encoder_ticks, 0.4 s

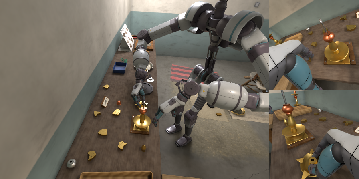R joints 66 42 -92 99 36 -22 77, 611 19 24, -15 56 -82, 96 27 1, 7, tips 23 38 153, 24 77 155, 9 54 84. L joints 43 63 -50 119 34 -65 54, 605 300 143, 0 0 -100, -100 0 0, 119, tips 22 14 152, 30 -130 154, 6 -130 154. Torso joints 550. Base. Camera 1062 763 839, -36 -70 -61, -90 43 4
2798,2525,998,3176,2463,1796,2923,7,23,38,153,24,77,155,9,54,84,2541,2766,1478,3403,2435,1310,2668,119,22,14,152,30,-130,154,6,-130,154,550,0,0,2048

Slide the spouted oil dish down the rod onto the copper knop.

2821,2541,1004,3216,2484,1766,2921,0,24,57,147,27,57,148,9,55,79,2541,2767,1478,3404,2435,1310,2669,119,22,14,152,30,-130,154,6,-130,154,550,0,0,2048
